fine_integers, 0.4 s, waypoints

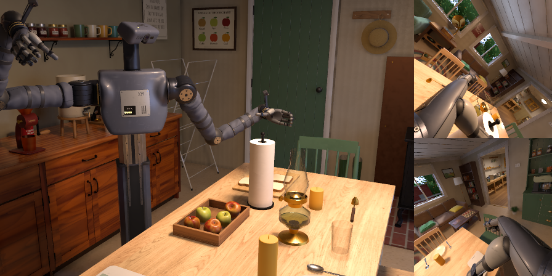R 495 -310 691, 33 69 -64, 92 -38 7, 96, tips 15 -12 123, 21 106 124, 4 106 125, -13 107 122, -28 104 102. L 139 646 385, 77 -64 1, -64 -77 0, 96, tips 15 37 106, 21 -130 107, 4 -130 108, -12 -131 105, -30 -123 86. Camera 1838 -198 746, -93 28 -24, 29 96 0
49474,-31034,69111,-20739,-14339,-10192,9600,1493,-1202,12307,2111,10563,12425,394,10632,12533,-1255,10667,12163,-2815,10435,10223,13886,64553,38481,18113,-6584,18222,9600,1530,3662,10568,2102,-12964,10705,437,-13034,10839,-1244,-13058,10474,-3000,-12313,8576

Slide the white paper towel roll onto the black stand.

49579,-31039,69069,-20746,-14337,-10182,9600,1492,-1200,12307,2112,10562,12425,393,10631,12533,-1256,10666,12164,-2815,10434,10224,13690,64829,39014,18103,-6567,18236,9600,1524,3662,10566,2093,-12973,10741,443,-13043,10832,-1233,-13037,10496,-3018,-12465,8369
